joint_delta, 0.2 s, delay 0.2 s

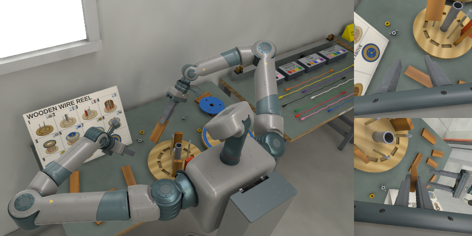R joints 122 35 -116 116 -41 44 41, 482 -7 1105, -16 58 -80, -22 76 60, 14. L joints 86 68 -84 134 96 -57 1, 479 190 1011, 18 -56 -81, -90 -43 10, 58. Torso joints 699. Base. Camera -363 559 2115, 57 -43 -69, -54 -84 8

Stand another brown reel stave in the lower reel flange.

R696458438543458689570486 L538523439380486325616504 B500500500
